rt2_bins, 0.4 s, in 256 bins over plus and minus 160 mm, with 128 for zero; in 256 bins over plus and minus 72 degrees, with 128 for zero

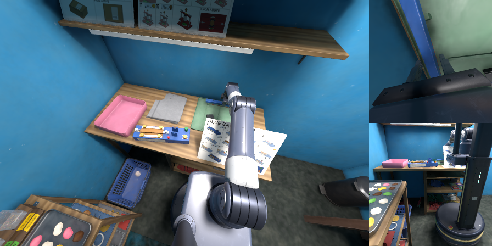R 796 21 835, 30 0 -96, -96 2 -30, 46. Base. Head 14 56. Camera 11 171 1605, 54 14 -83, 24 -97 0

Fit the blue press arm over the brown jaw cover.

0 132 127 116 128 128 128 148 128 128 128 128 128
